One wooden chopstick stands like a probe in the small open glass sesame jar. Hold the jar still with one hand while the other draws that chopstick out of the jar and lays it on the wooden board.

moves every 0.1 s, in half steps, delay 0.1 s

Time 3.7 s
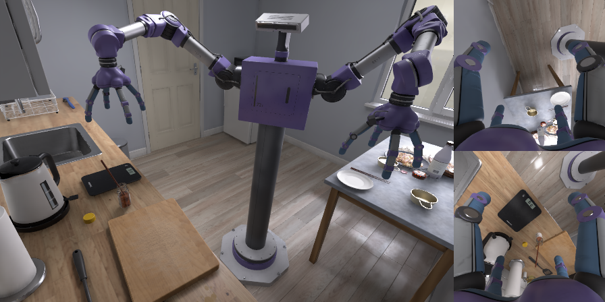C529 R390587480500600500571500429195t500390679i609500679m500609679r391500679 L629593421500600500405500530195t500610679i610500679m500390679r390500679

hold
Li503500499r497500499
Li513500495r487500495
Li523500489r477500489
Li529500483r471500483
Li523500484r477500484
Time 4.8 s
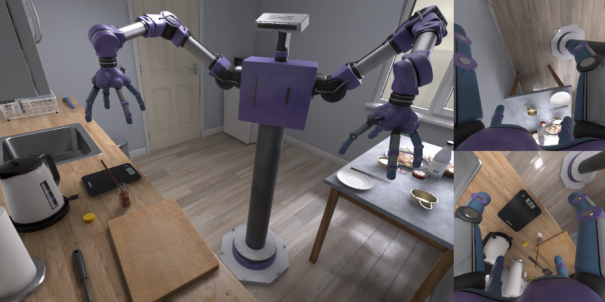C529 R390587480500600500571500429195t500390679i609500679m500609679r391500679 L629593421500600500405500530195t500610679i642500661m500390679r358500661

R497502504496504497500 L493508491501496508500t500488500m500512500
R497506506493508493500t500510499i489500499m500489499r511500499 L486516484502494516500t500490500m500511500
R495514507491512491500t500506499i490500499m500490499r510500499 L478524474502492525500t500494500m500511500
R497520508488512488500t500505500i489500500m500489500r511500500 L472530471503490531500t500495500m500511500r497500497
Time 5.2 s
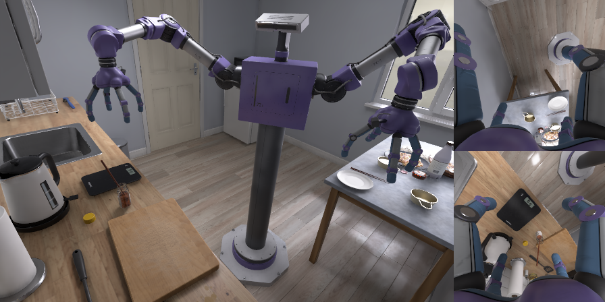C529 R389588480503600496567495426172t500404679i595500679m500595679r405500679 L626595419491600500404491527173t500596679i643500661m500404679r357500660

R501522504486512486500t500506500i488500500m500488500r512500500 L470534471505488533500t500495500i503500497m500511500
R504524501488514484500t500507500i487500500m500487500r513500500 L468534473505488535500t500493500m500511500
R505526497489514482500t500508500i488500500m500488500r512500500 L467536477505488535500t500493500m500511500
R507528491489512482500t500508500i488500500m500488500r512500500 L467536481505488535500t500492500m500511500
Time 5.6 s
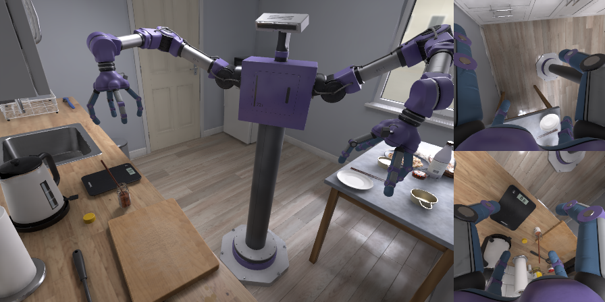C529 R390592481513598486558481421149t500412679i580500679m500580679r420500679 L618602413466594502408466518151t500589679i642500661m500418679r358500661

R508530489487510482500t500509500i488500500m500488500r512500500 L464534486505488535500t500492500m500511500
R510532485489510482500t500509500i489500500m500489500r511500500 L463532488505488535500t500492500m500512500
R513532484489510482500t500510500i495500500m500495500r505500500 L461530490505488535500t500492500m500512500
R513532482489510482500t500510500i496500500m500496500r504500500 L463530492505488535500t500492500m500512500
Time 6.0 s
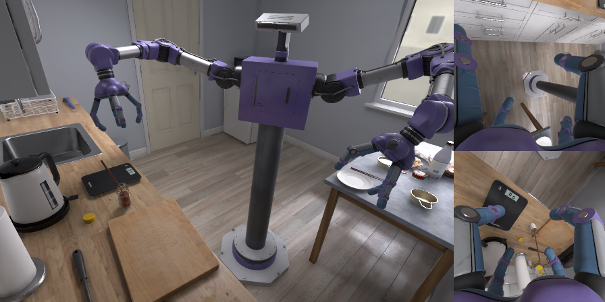C529 R392598478523594477549468419127t500422679i568500679m500568679r432500679 L611609410445584502417445509130t500580679i642500661m500430679r358500661

R511532481489510480500t500512500 L460528496505488535500t500492500m500512500
R509532481489510480500t500507499i486500498m500486498r514500498 L460526498503488535500t500489500m500512500
R507532479489510480500t500504500i499500500m500499500r501500500 L460522498503486535500t500489500m500513500
R505532479489510480500t500509499i489500498m500489498r511500498 L460518500505484535500t500488499m500513496
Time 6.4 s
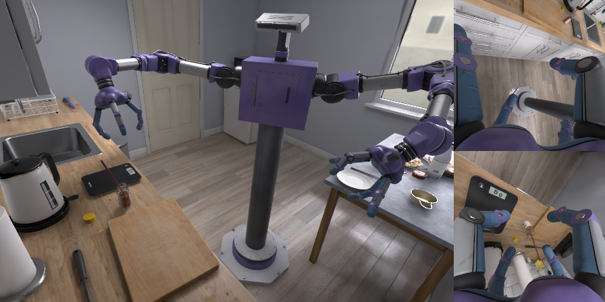C529 R395606473536587466536453419104t500435678i559500678m500559678r441500678 L600615409423564498436423499101t500567679i642500661m500446679r358500661

R503532480491510480500t500501501i505500501m500505501r495500501 L462516500505484535500t500487500m500513491
R501532480491510480500i505500501m500505501r495500501 L463512502503484535500t500488500m500511489
R499530482491510480500 L463508502503482533500t500488499m500512488
R497530481489510480500 L464506500503480531500t500487492m500511492
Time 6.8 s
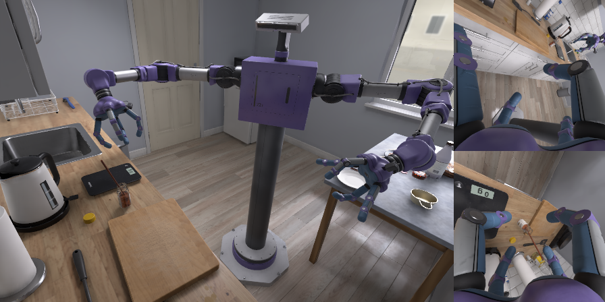C529 R396611469545579458524444420103t500438679i561500679m500561679r439500679 L593617409411545492455411491072t500553679i642500661m500461671r358500661

R493532481489512482500 L465504503503480531500t500488489m500510496
R493532483491512482500 L469500501503478531500t500489488m500507499
R490530484491512482500 L473498502506476529500t500488491
R486532484491512482500 L476498500506476525500t500491495
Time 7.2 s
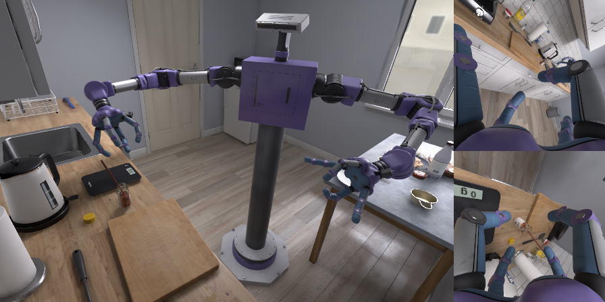C529 R395618465552567447507435424107t500437679i564500679m500564679r436500679 L584616409405522477482403482042t500535666i642500661m500474663r358500661

R484534485491512482500 L478496501506474525500t500493498
R484532483491514480500 L480496501509472524500t500496499
R485534481491514480500 L482496501511472522500t500506502m500504498
R485536481491512482500 L482494501513470520500t500501498i501500499m500512492r499500499
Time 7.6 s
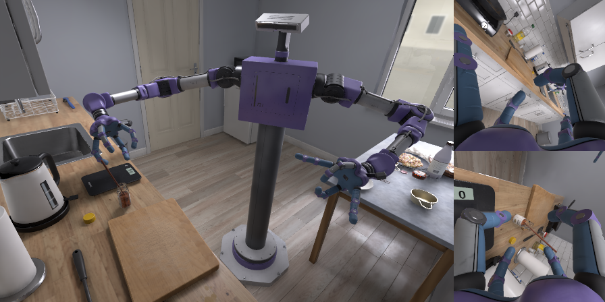C529 R392625461555556438490431429107t500437679i564500679m500564679r436500679 L580615408409507459504403475032t500526663i642500661m500475663r358500661

R485536479491512482500 L484496502515470519500t500497500i505500496m500500499r495500496
R489536478491512482500 L485498504518474513500m500496502
R495532477493510483500 L487498504519478509500t500497500i505500496r495500496
R497530477494508485500 L488498502519482509500i504500496r496500496
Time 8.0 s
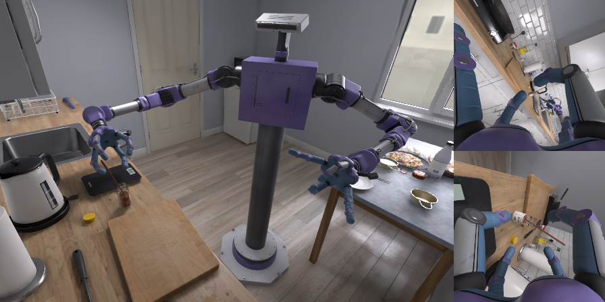C529 R389632456557543430475428435107t500437679i564500679m500564679r436500679 L577614408419502442522408466028t500525663i644500660m500477662r356500660

R502530472492506485500 L484500502523484508500i502500498r498500498
R509534465493506483500 L475502504527486506500
R517534458493504481500 L463502506534492505500
R521530455493504481500 L457500505534500505500
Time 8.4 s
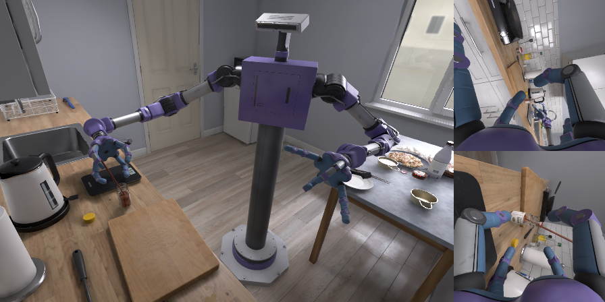C529 R391639449559532426463429440107t500437679i564500679m500564679r436500679 L573614408426509433531417454030t500525663i646500657m500475663r354500657

R522524459494502485500 L466498499526504504500
R519516470496500489500 L474496498518506503500
R511508483 L484498500510504502500
hold
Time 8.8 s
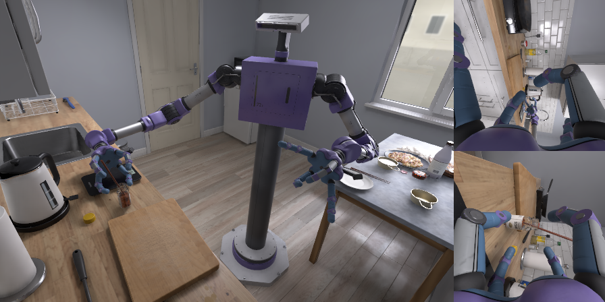C529 R395643442561523424455431443107t500437679i564500679m500564679r436500679 L566614409424517437533427440030t500525663i646500657m500475663r354500657

hold
hold
R500500498t500502500i499500500m500499500r501500500
R507504493t500505500i495500500m500495500r505500500
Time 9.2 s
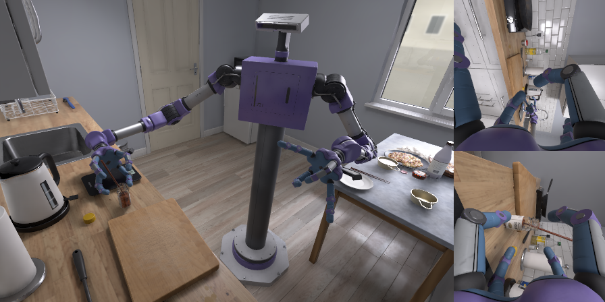C529 R395643441561523424455431443107t500437679i564500679m500564679r436500679 L566614409424518438533427440030t500525663i646500657m500475663r354500657

R512508486t500505500
R520512477t500506500i495500500m500495500r505500500
R525516471t500506500i495500500m500495500r505500500
R529518468t500506500i495500500m500495500r505500500
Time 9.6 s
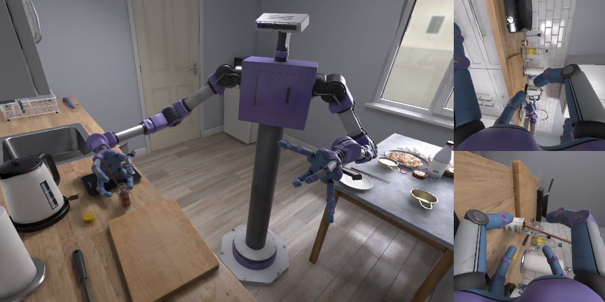C529 R399645438561523424455431443096t500443679i559500679m500559679r441500679 L566614409424518438533427440030t500525663i646500657m500475663r354500657

R527518470t500506500i495500500m500495500r505500500
R522514475t500506500i494500500m500494500r506500500
R515510480t500506500i495500500m500495500r505500500
R510506489t500506500i495500500m500495500r505500500
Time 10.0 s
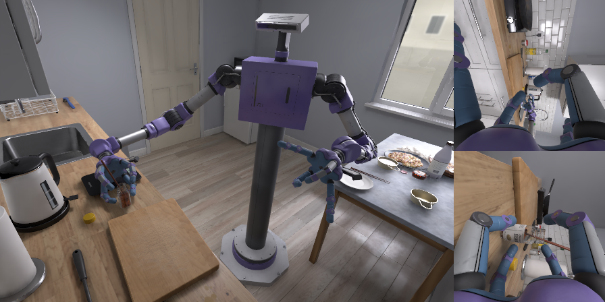C529 R404648432561523424455431443082t500451679i552500679m500552679r448500679 L566614409424518438533427440030t500525663i646500657m500475663r354500657

Rt500506500i495500500m500495500r505500500
Rt500506500i495500500m500495500r505500500
Rt500506500i495500500m500495500r505500500
Rt500506500i495500500m500495500r505500500
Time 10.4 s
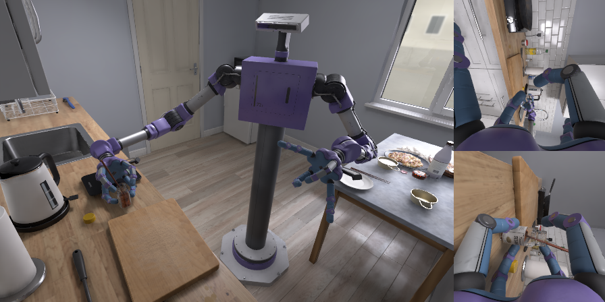C529 R405649431561523424455431443068t500459679i546500679m500546679r454500679 L566614409424518438533427440030t500525663i646500657m500475663r354500657

Rt500506500i495500500m500495500r505500500
Rt500506500i495500500m500495500r506500500
Rt500500499i495500500m500495500r501500500
Rt500499499i495500500m500494500
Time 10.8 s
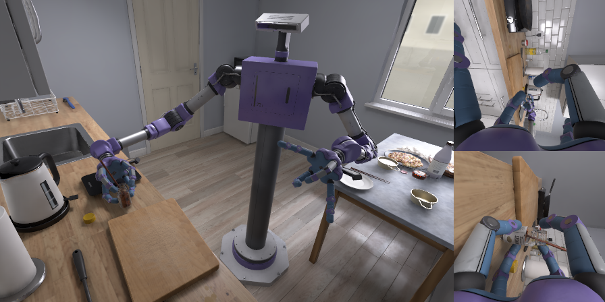C529 R405649431561523424455431443058t500464680i541500679m500541679r457500680 L566614409424518438533427440030t500525663i646500657m500475663r354500657

Ri494500500m500494500
Ri494500500m500494500
Ri494500500m500499499
Ri494500500
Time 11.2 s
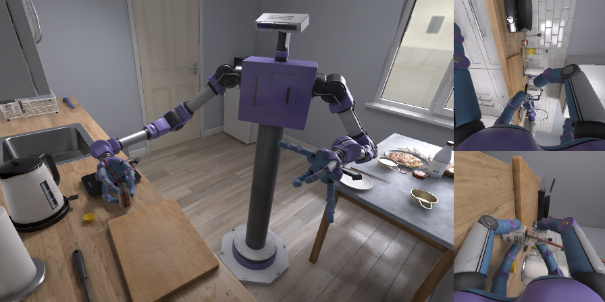C529 R405649431561523424455431443054t500462679i534500679m500536680r457501680 L566614409424518438533427440030t500525663i646500657m500475663r354500657

Rt500503499i497500498m500495498r505500498
Rt500507497i493500496m501488496r511500496
Rt500510496i488500494m501483494r517500494
Rt500510496i487501494m501484494
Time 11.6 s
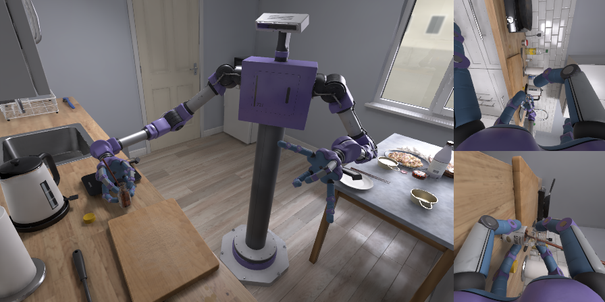C529 R405649431561523424455431443050t500463678i531499678m499533678r459501678 L566614409424518438533427440030t500525663i646500657m500475663r354500657

R498496500t500510496r513498495 L497500495504502501500
R498488500m501487495r512497496 L490500488508504501500
R500476500i488503495 L476496472516506504500
R502464500r512496496 L462494460523508508500
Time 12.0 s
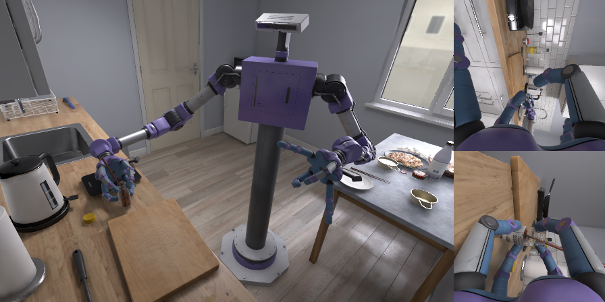C529 R404648431561523424455431443048t500464678i530498678m499532678r461502678 L565614407423519439532429437030t500525663i646500657m500475663r354500657

R509458495500498500500 L449490450527512510500
R520458489500494500500 L440488442529516510500
R539466482500490500500i490504495m504488495 L435484437531516511500
R555476472500486500500 L430482439531516511500
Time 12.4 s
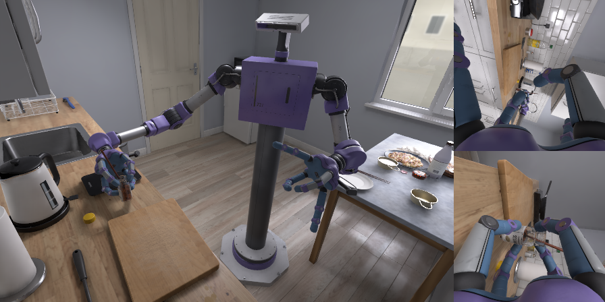C529 R408639429563523426457431442048t500464678i530498677m498532678r461501678 L552612396415524452530447420030t500525663i646500657m500475663r354500657

R570486466500482500500 L426480444531516509500
R581490460500480500500 L421480445531516509500
R585494458502478502500i490504496m505488495r512495495 L416478453529516507500
R585494458502478502500 L413476460530516505500
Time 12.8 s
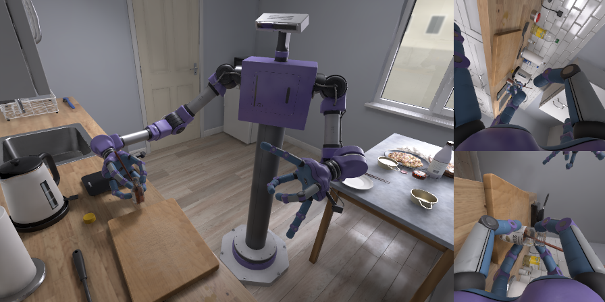C529 R424636422572523435465431436048t500464678i530499677m498532678r461501678 L535608384408527470522470407030t500525663i646500657m500475663r354500657

R583494458502478502500 L408474470530516501500
R583494458502478502500 L406474480531516499500
R583492458500478502500 L405474489531516497500
R585492458500480502500 L406472496529516494500
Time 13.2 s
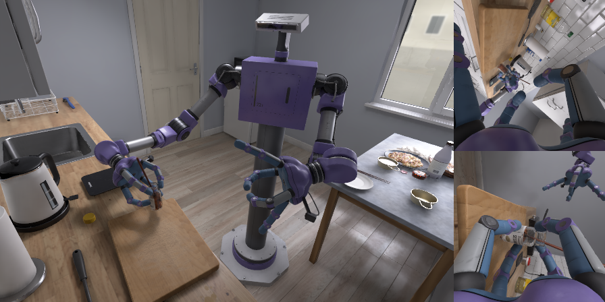C529 R442635413581525448477431431048t500464678i530499678m499532678r461501678 L515603379405530489509492401030t500525663i646500657m500475663r354500657

R585494458502480502500t500511495i489505495m505488495r512494495 L404472506528518490500
R585494458502478502500 L406472516528518488500
R577492461502480500500 L412476523526516486500
R568492466502484500500 L419478530522514485500
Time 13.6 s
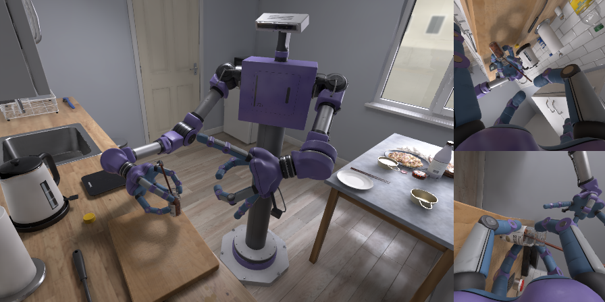C529 R461634405588526461489432428048t500464678i530499678m499532678r461501678 L494597382408537509496514401030t500525663i646500657m500475663r354500657

R552494476502488502500t500510496m506488495r512493495 L435482528518510487500
R535496483500490502500 L456488522512508490500
R517498493 L480494511505504493500
R507500497
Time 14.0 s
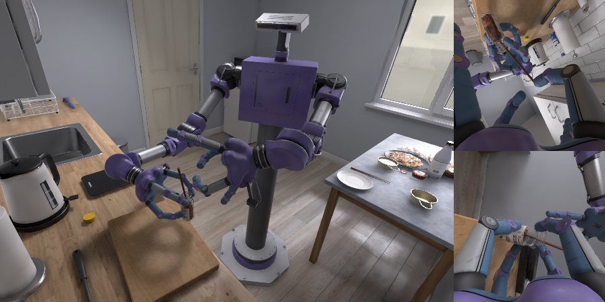C529 R471633400591527469495432427048t500464678i530499678m499532678r461501678 L482594388412543521490526404030t500525663i646500657m500475663r354500657

Rr512492496
L500500500
hold
R500500502
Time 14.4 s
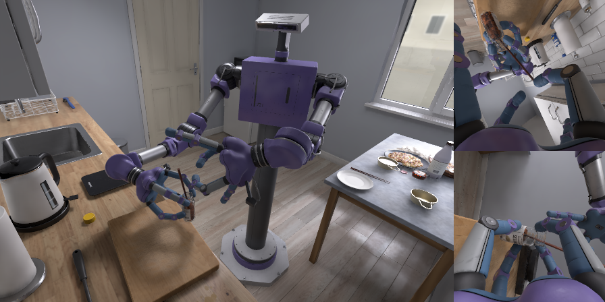C529 R472633400591527469495432427048t500464678i530499678m499532678r461501678 L482594388413544521490526404030t500525663i646500657m500475663r354500657

Ri489506495m507489495r512492495
hold
hold
hold
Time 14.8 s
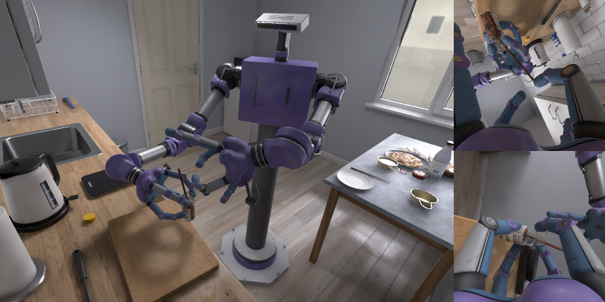C529 R472633400591527469495432427048t500464678i530499678m499532678r461500678 L481594388413544521490526404030t500525663i646500657m500475663r354500657

hold
hold
hold
hold
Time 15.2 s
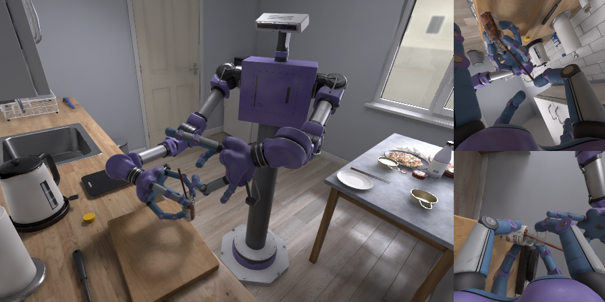C529 R472633400591527469495432427048t500464678i530499678m499532678r461500678 L482594388413544521490526404030t500525663i646500657m500475663r354500657

hold
Rt500511495m508489495
hold
hold
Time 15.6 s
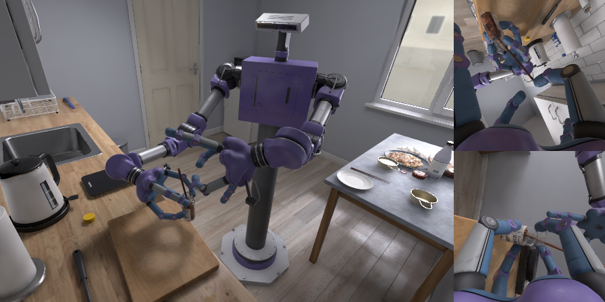C529 R472633400591527469495432427048t500464678i530499678m499532678r461501678 L482594388413544521490526404030t500525663i646500657m500475663r354500657

hold
L492504501
L483508504
L472514508
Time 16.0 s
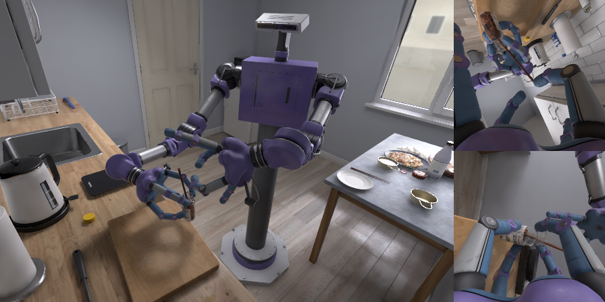C529 R472633400591527469495432427049t500464678i530499678m499532678r461501678 L480594388413544521490526404030t500525663i646500657m500475663r354500657

L468518509498500500500
L464520509498500500500
L464520509
L471516508498500500500
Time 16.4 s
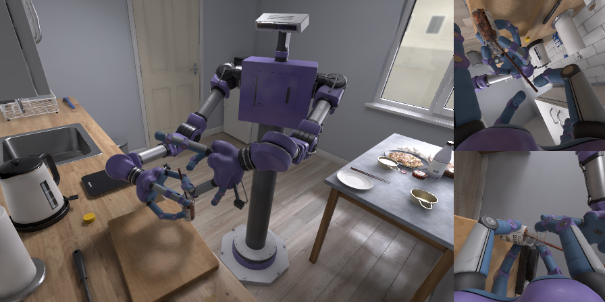C529 R472633400591527469495432427048t500464678i530499678m499532678r461501678 L473598390413544521490525404030t500525663i646500657m500475663r354500657

L481510507
L490506502
Ri490507496m508489496
hold
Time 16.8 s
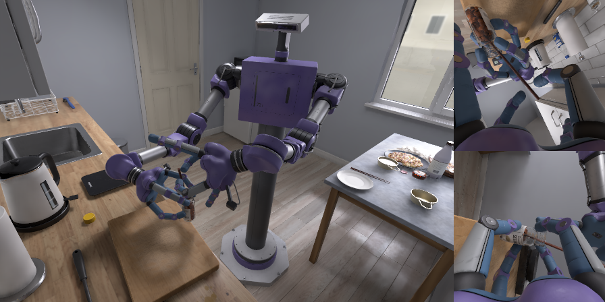C529 R472633400591527469495432427049t500464678i530499678m499532678r461501678 L470600391413544521489525404030t500525663i646500657m500475663r354500657

hold
Lt500495500m500505500
hold
Lt500495500m500505500
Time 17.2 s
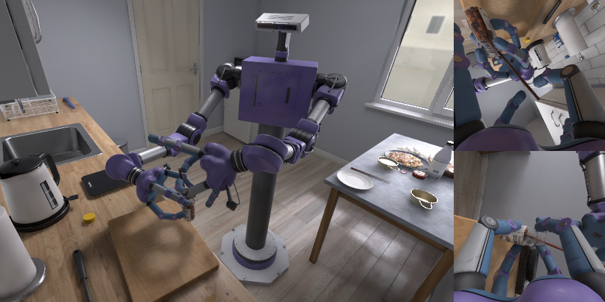C529 R472633400591527469495432427049t500464678i530499678m499532678r461501678 L470600391413544521490525404025t500522663i646500657m500477663r354500657

Lt500495500m500505500
Lt500495500m500505500
Lt500495500m500505500
Lt500495500m500505500
